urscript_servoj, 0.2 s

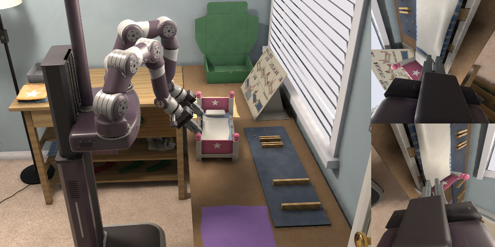R joints -57 37 42 90 -105 40 74, 405 86 885, 69 -7 -72, 72 -8 69, 11. L joints 19 26 53 109 -18 -51 -98, 435 259 884, 70 -2 -72, -71 10 -69, 11. Torso joints 757. Base. Camera 241 -1549 1876, 6 86 -50, 100 -8 -2
servoj([-0.9898, 0.6382, 0.7339, 1.5648, -1.8317, 0.6920, 1.2929]) # right
rq_move(225) # right
servoj([0.3236, 0.4569, 0.9235, 1.8968, -0.3130, -0.8985, -1.7152]) # left
rq_move(225) # left
set_torso([0.757])
set_base([0.000, 0.000, 0.0000])

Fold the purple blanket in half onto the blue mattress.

servoj([-0.9344, 0.5875, 0.6633, 1.6163, -1.7631, 0.6122, 1.1519]) # right
servoj([0.2338, 0.3724, 0.8483, 1.9388, -0.1703, -0.7210, -1.7525]) # left
set_base([0.000, 0.000, 0.0002])
